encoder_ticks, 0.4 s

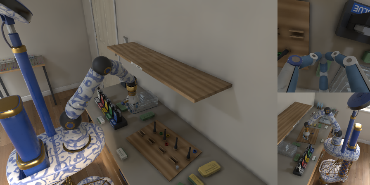R joints 15 32 35 109 -25 46 -42, 488 92 148, 1 0 -100, 26 97 0, 10, tips 0 -13 146, 10 6 146, -12 7 146. Torso joints 528. Base. Camera 14 -806 915, 43 74 -51, 86 -52 -2
2223,2410,2444,3292,1764,2572,1571,10,0,-13,146,10,6,146,-12,7,146,528,0,0,2048

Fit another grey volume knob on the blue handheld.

2185,2273,2497,3400,1858,2582,1683,0,0,-1,140,-5,-4,136,4,-2,137,528,0,0,2048
